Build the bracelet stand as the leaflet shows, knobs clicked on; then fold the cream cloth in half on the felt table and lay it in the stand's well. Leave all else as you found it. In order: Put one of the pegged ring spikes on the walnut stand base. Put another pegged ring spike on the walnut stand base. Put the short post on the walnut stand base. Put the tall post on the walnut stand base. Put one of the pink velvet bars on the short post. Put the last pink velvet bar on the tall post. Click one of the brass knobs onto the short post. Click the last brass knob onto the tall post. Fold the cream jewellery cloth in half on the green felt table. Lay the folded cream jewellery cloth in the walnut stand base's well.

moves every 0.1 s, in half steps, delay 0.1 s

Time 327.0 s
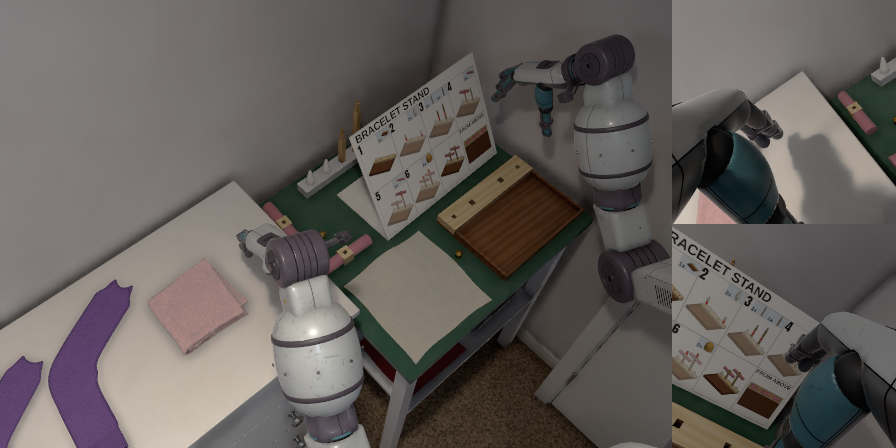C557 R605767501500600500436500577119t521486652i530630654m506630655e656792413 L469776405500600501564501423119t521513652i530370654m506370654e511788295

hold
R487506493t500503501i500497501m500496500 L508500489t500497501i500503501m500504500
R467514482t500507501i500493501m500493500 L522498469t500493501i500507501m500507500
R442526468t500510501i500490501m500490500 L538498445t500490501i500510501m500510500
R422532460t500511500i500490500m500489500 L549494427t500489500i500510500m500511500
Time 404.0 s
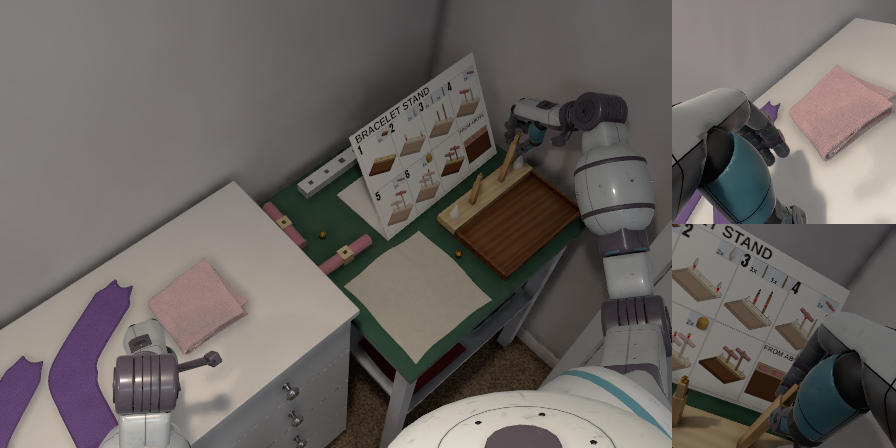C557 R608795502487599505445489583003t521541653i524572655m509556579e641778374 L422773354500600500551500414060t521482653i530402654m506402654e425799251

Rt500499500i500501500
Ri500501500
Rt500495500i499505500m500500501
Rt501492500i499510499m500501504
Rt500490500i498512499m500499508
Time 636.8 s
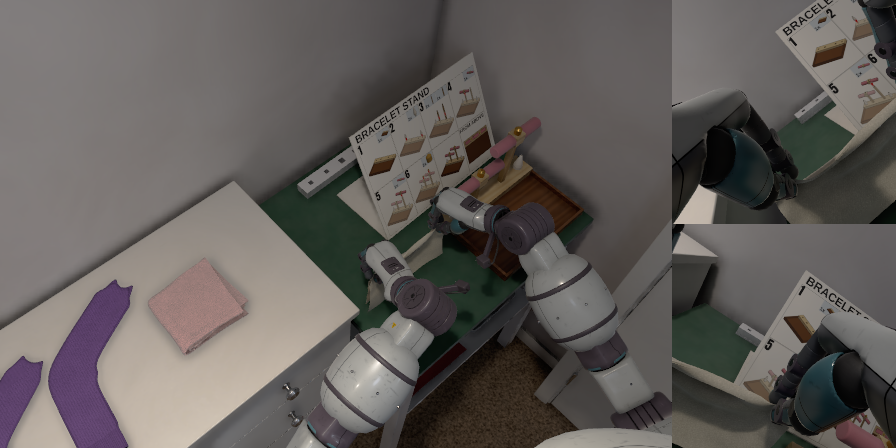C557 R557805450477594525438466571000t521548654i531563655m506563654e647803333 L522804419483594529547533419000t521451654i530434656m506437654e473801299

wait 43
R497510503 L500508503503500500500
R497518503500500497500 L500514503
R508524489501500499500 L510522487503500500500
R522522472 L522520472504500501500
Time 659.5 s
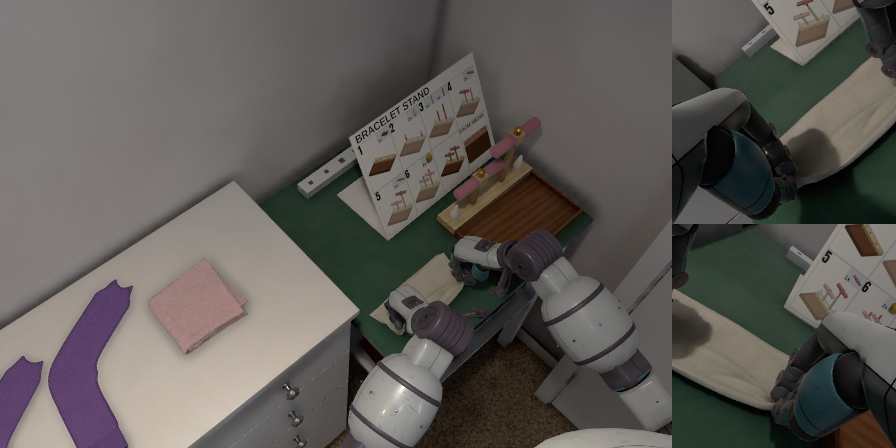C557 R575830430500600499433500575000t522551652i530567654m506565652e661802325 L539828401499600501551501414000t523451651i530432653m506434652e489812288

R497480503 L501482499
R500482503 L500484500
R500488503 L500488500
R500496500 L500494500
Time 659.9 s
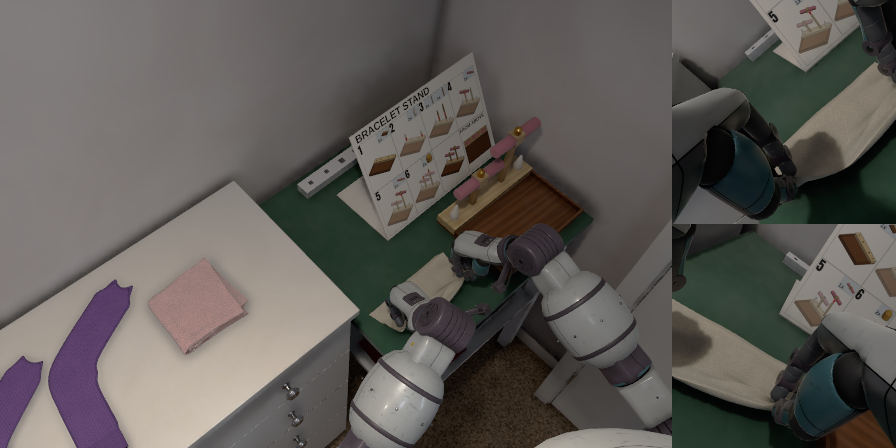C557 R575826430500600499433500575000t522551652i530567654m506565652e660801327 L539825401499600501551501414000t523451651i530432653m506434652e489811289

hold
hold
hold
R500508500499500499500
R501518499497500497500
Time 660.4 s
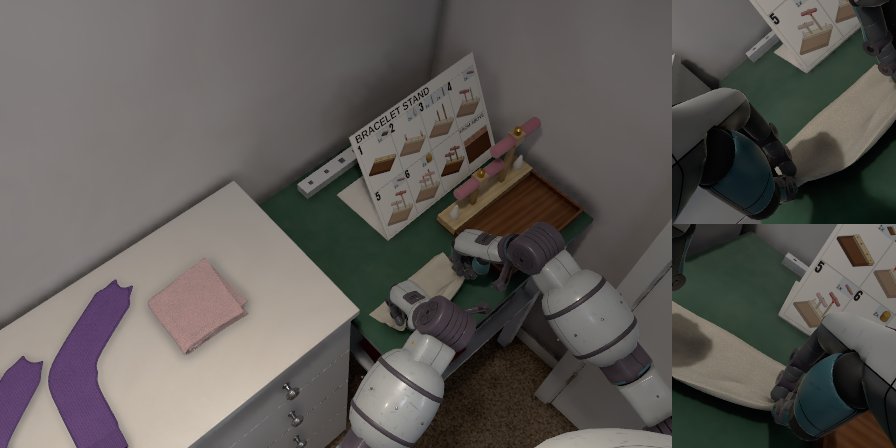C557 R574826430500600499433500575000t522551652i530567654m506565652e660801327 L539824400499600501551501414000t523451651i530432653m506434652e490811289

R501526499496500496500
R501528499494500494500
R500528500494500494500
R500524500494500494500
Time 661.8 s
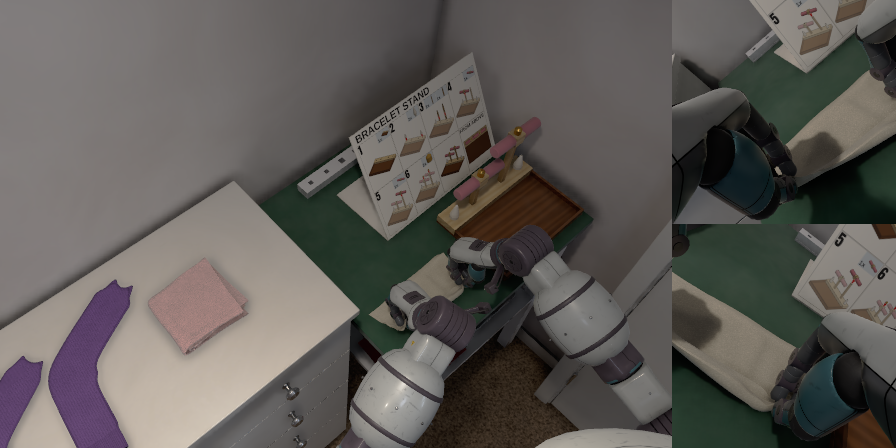C557 R575835430506600493434509574000t522551652i530567654m506565652e658802328 L539824400499600501551501414000t523451651i530432653m506434652e490811289

Rt500478502i500519501m500516501
Rm500514500
Ri500512500m500509500
Ri500509500
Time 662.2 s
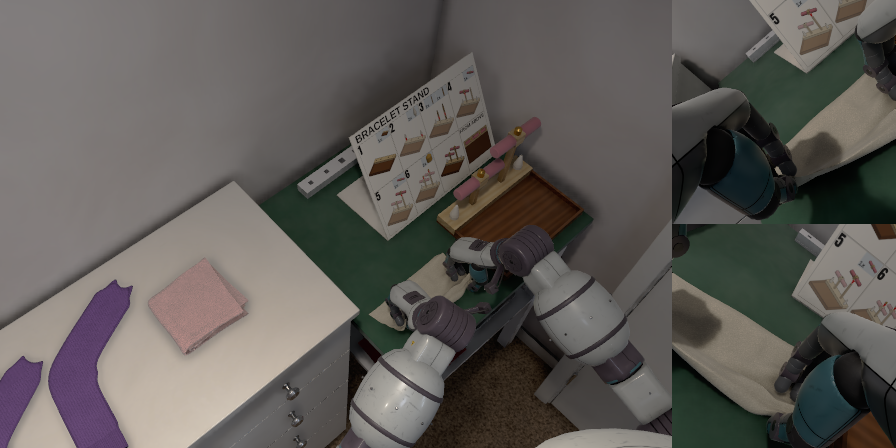C557 R575835430506600493434509574031t521531653i530583654m506582654e658802328 L539824400499600501551501414000t523451651i530432653m506434652e490811289

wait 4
Ri500502501
R499504501
Ri500501501
hold
R500504500
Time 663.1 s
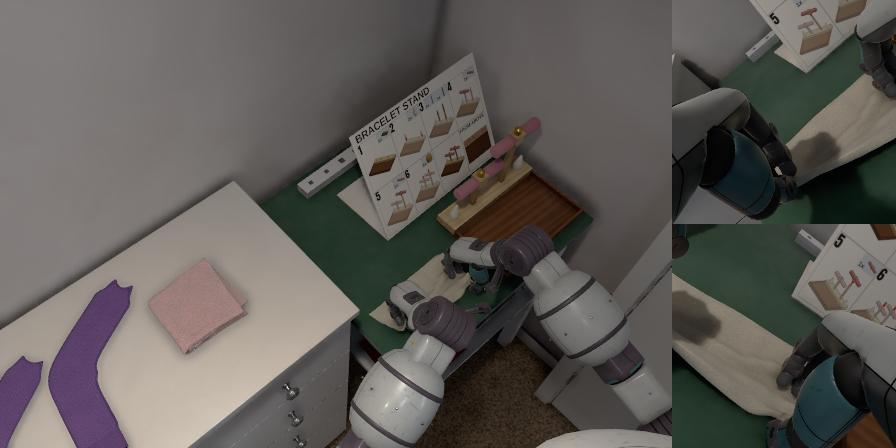C557 R575835430505600494434508574039t521528653i530588655m506587654e658802328 L539824400499600501551501414000t523451651i530432653m506434652e490811289

hold
Ri500502501
Ri500501501
hold
R500504500i500501500
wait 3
Rt500497500i501505500m500503501
R497504503t500493500i501509500m500507501
R496504504t500492500i501512499m500508500
R494504506i500512500m500508500
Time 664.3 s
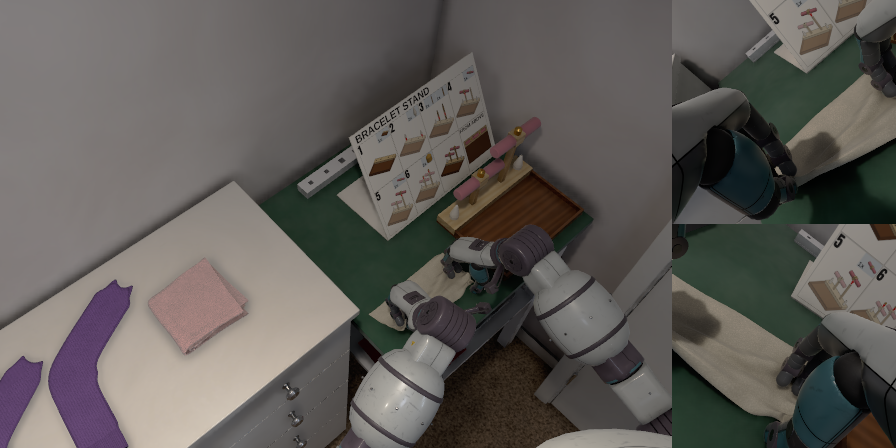C557 R575835430505600494434508574050t521523653i530594654m506592654e658802329 L539824400499600501551501414000t523451651i530432653m506434652e490811289

R496504504i500509500m500506500
R496502504m500505500
R496504504
R496504507i499502500
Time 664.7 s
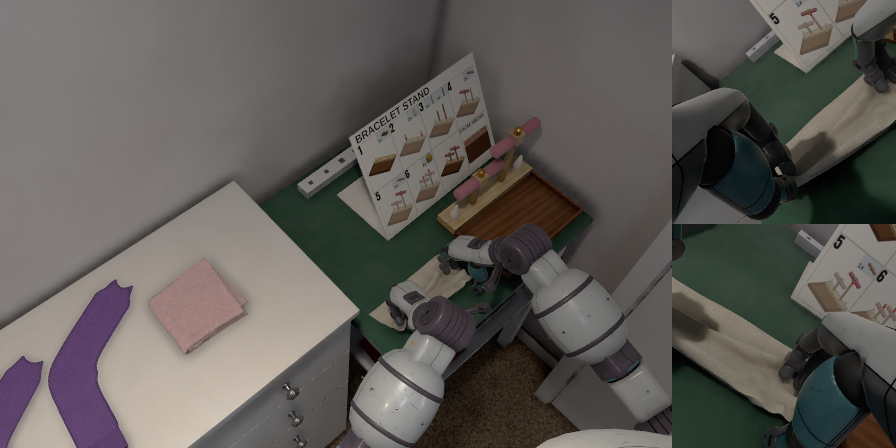C557 R574835431505600494434508574059t521520653i530600654m506598654e657801329 L539824400499600501551501414000t523451651i530432653m506434652e490811289

Rm500501501
R497504503i499500500m500500501
hold
Ri500499501m500500501
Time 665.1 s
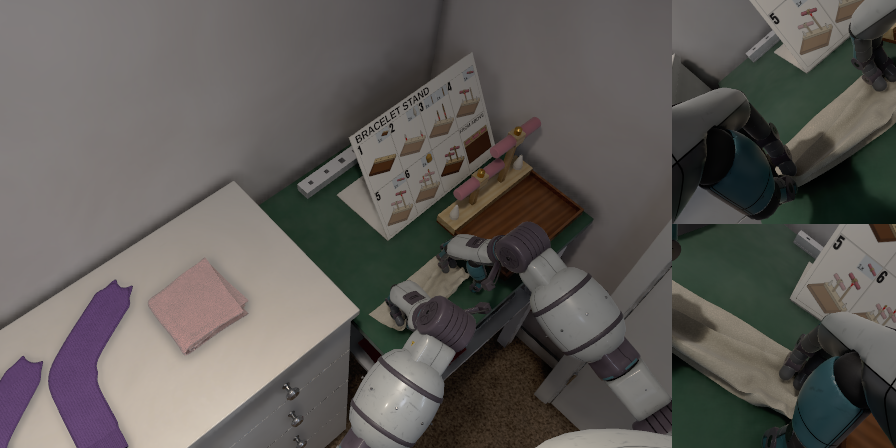C557 R573835432505600494434508574058t521520653i529599655m506597655e657801330 L539824400499600501551501414000t523451651i530432653m506434652e490811289

Ri500498501
Rm500500501
Ri500498500
R500500500500500500500t500501500m500498500
R501494499501500501500t500505500i500495500m500495500
R501488499t500508500i500492500m500491500
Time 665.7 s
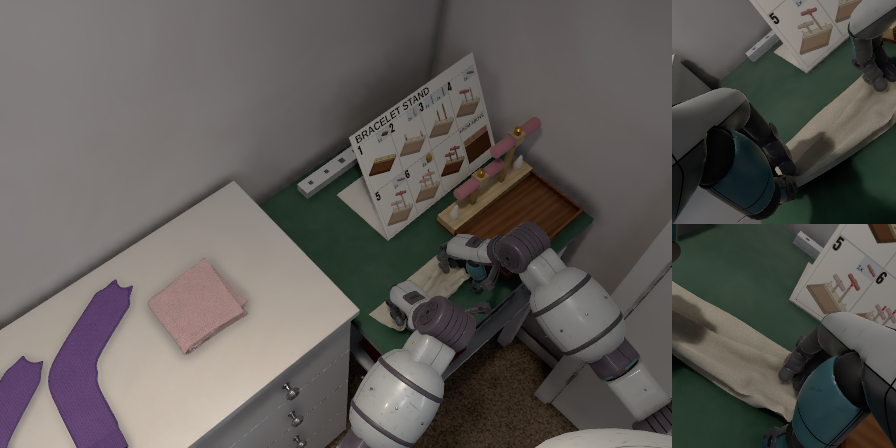C557 R573834432505600494434508574054t521521653i529597655m506595655e657801330 L539824400499600501551501414000t523451651i530432653m506434652e490811289

R503482497503500503500t500511500i500490500m500489500
R501482496504500504500t500509500m500494500
R503488494504500504500t500503500i500494500m500495500
R504494496504500504500t500499500i500498500m500499500
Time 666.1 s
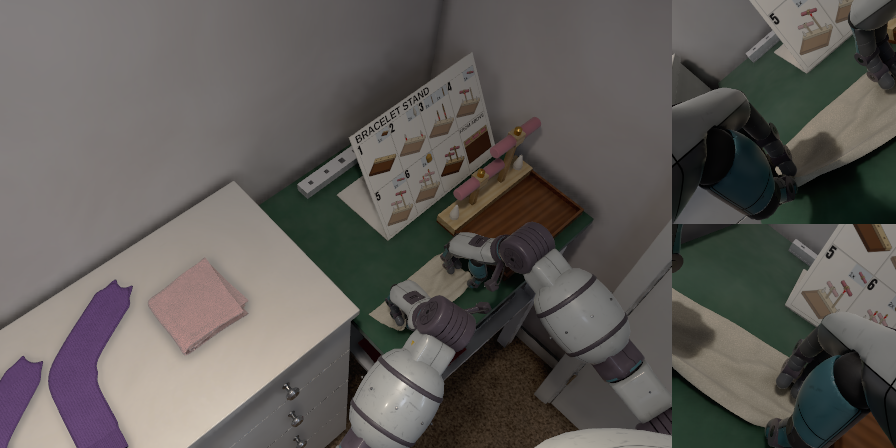C557 R574831431503600496434505575035t521531653i529587655m506585655e658801329 L539824400499600501551501414000t523451651i530432653m506434652e490811289

R507498496504500504500t500503499i500496499m500497499
R507504493504500504500t500501500i500497500m500499500
R506508494t500502500i500497500m500498500
R504512496t501506499i500495499m500497499
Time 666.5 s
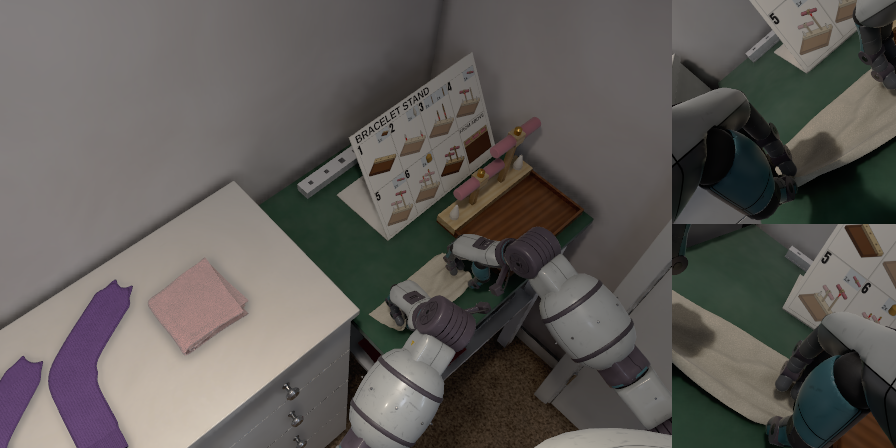C557 R575831430500600499433500575030t521532653i529583655m506583655e660802325 L539824400499600501551501414000t523451651i530432653m506434652e490811289

R501512499t500501500i501499500m500499500
R500514500i501501500m500501500
R500510500
hold
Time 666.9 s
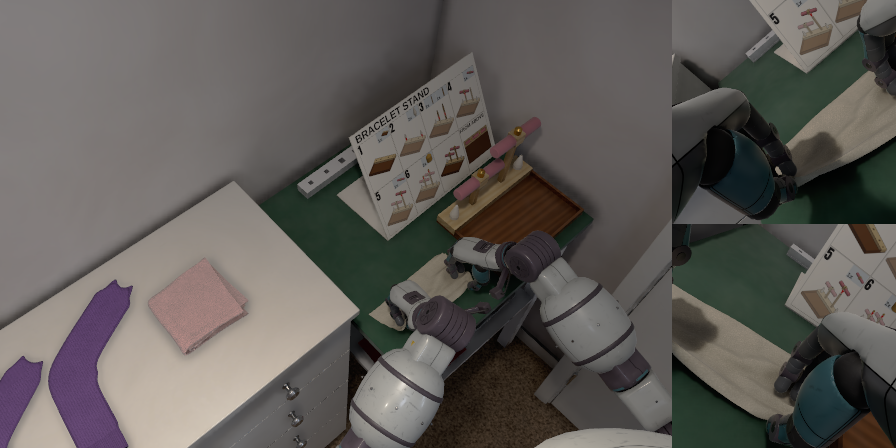C557 R575834430500600499433500575028t521534653i530582655m506582655e661803325 L539824401499600501551501414000t523451651i530432653m506434652e490811289

hold
hold
R500494500
R501488499499500499500
R504486496497500497500
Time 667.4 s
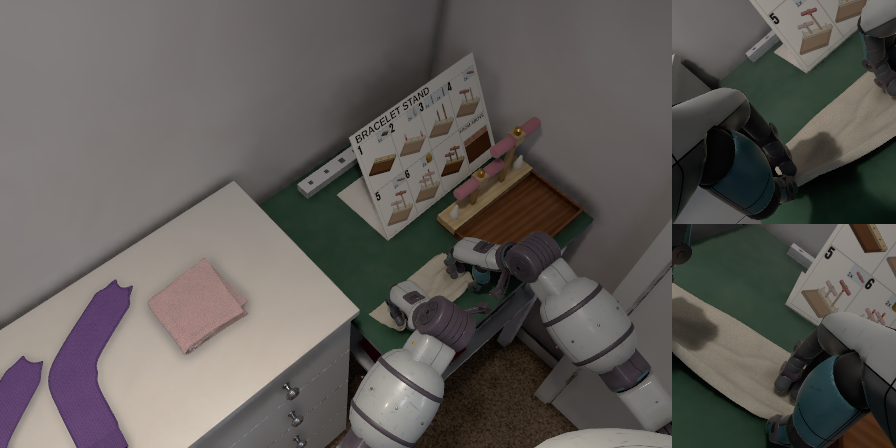C557 R575833430500600499433501575029t521534653i530582655m506583655e661802325 L539824400499600501551501414000t523451651i530432653m506434652e490811289

R506492491497500497500
R507500490497500497500
R507504490
R506508494499500499500
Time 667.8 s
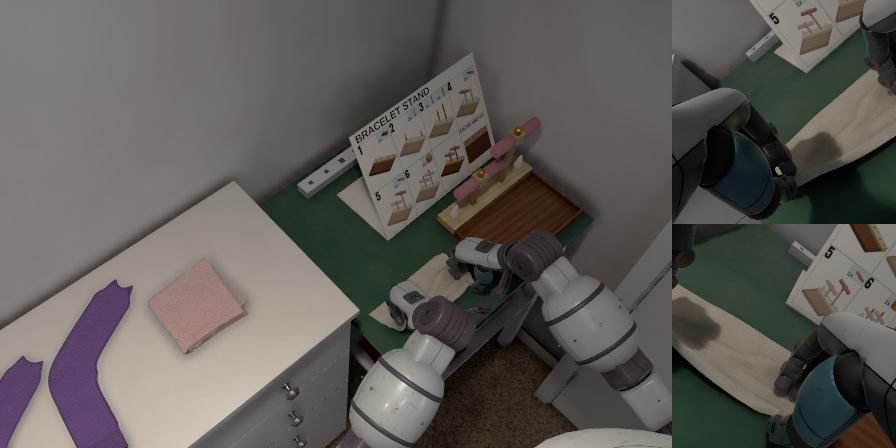C557 R576832428502600498434503575029t521534653i530582655m506583655e662802325 L539824400499600501551501414000t523451651i530432653m506434652e490811289

R503512497
R501514499
R500514497
R500508500
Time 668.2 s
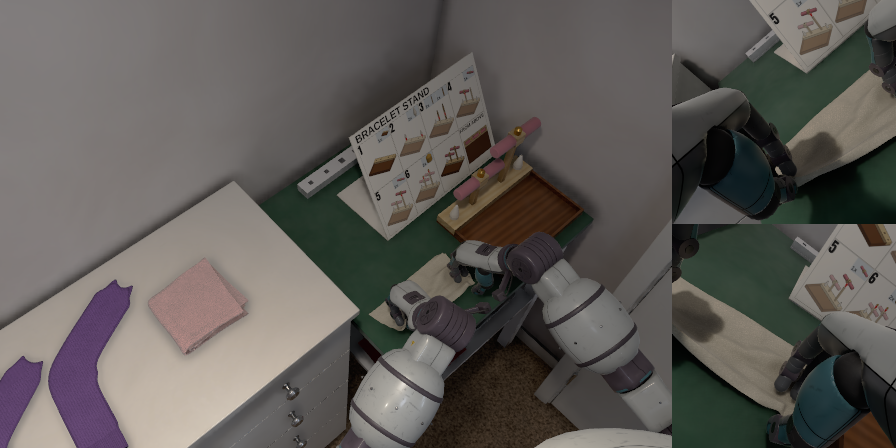C557 R577834428502600497434504575029t521534653i530582655m506583655e662802324 L539824400499600501551501414000t523451651i530432653m506434652e490811289

hold
hold
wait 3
R500502500
R500504500
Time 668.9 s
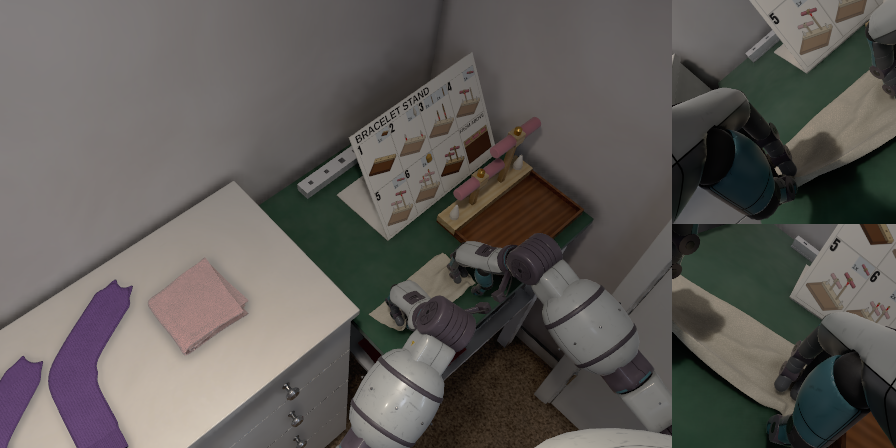C557 R577835428502600497434504575029t521534653i530582655m506583655e662802324 L539824400499600501551501414000t523451651i530432653m506434652e490811289

hold
R499502501
R496502504
R494504506
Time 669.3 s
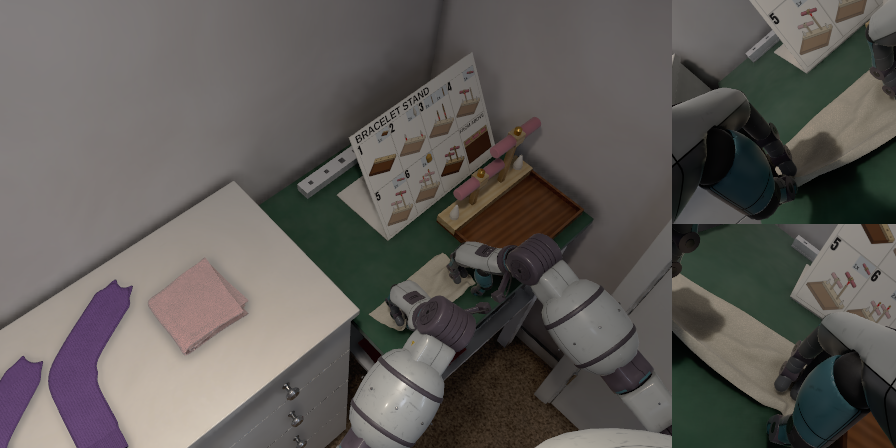C557 R577835428502600497434504575028t521534653i530582654m506583654e662802324 L539824400499600501551501414000t523451651i530432653m506434652e490811289

R494504506
R496504504i499501500
R496504504
R496502507i500503501
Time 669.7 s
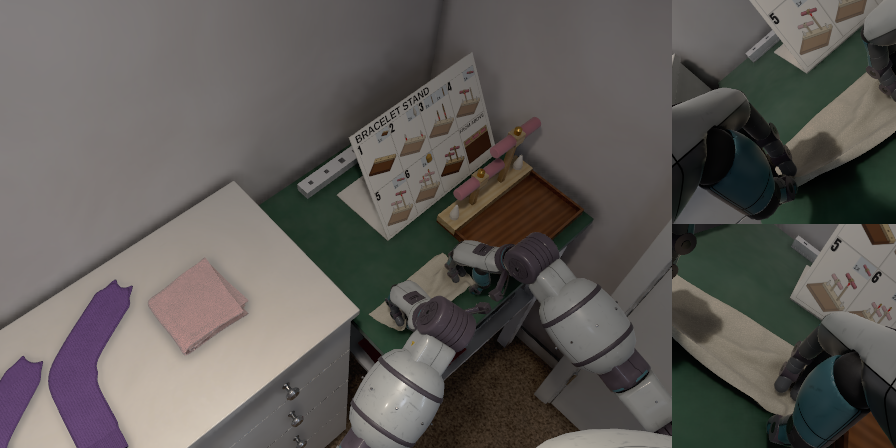C557 R576836429502600497434503575027t521533653i529581654m506582654e661803325 L539824400499600501551501414000t523451651i530432653m506434652e490811289

R496502507i500503501m500502501
Ri500503501
Ri500503501
hold
Ri500504501
hold
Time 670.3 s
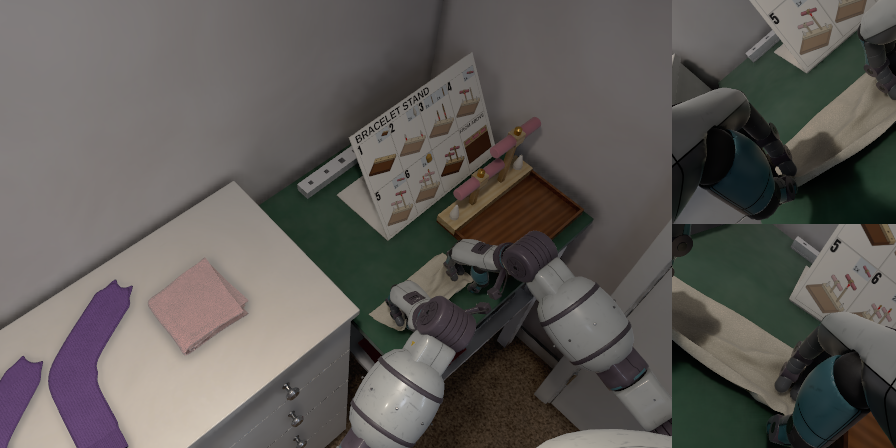C557 R575835430502600497434503575029t521533653i530583655m506583655e660802325 L539824400499600501551501414000t523451651i530432653m506434652e490811289

Rm500502501
Ri501504501
hold
R499504501m499502500
R496502504
R496502504500500500500
R496502507501500501500i500503500
R497502506i500503500m501499500
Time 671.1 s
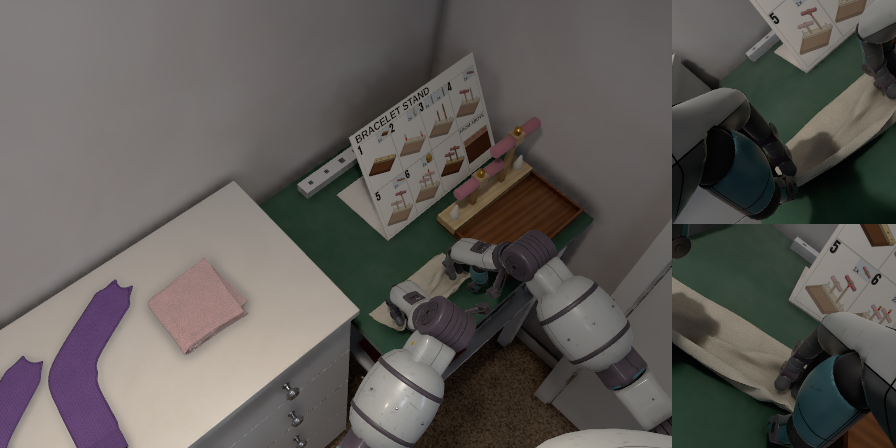C557 R574835430502600498434503575030t521533653i530583655m505584655e659802326 L539824400499600501551501414000t523451651i530432653m506434652e490811289

R497502506501500501500
R496502504
Ri500501500
hold
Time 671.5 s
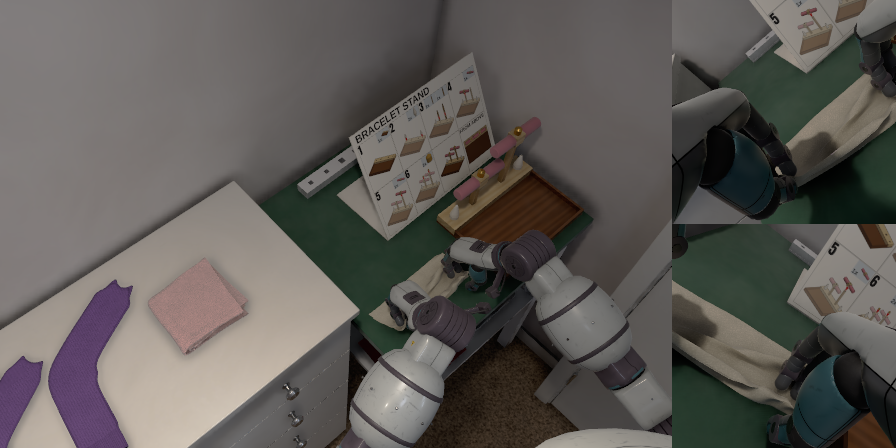C557 R574835431501600499434502575030t521533653i530584655m506583654e659803326 L539824400499600501551501414000t523451651i530432653m506434652e490811289

hold
Rt500503500i500497500m500497500
R497502503501500501500t500505500i500495500m500495500
R496502504
R497502506t500504500i500495500m500495500
R497500506t500504500i500495500m500495500
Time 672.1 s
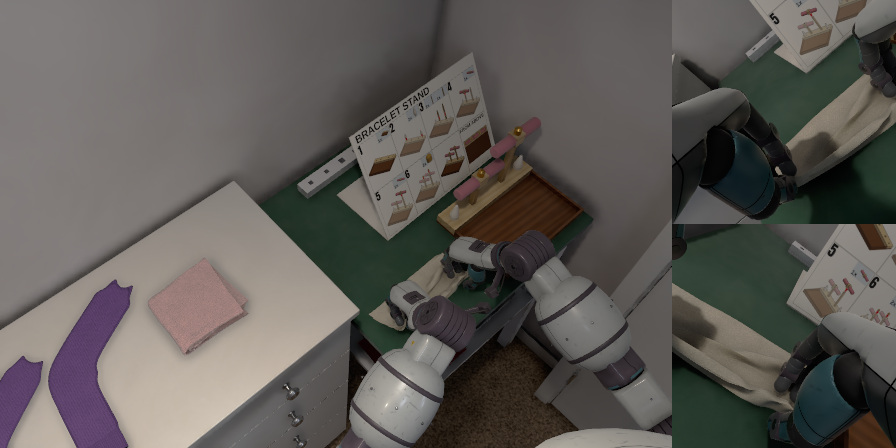C557 R573836432500600499434501575022t521537653i530580655m506579654e659803326 L539824400499600501551501414000t523451651i530432653m506434652e490811289

R496500504t500504500i500495500m500495500
R496502504t500504500i500495500m500495500
R496502504t500504500i500495500m500495500
R496504504t500504500i500495500m500495500
